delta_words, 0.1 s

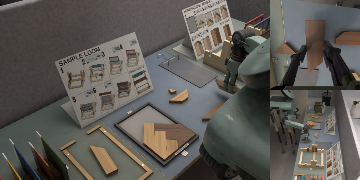R 452 777 1035, 0 100 0, -66 0 -75, 43. Base. Camera 1677, 0 62 79, 100 0 0

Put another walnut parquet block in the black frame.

R left 30 up 18 near 14 tipnear 1 ccw 18 close 10
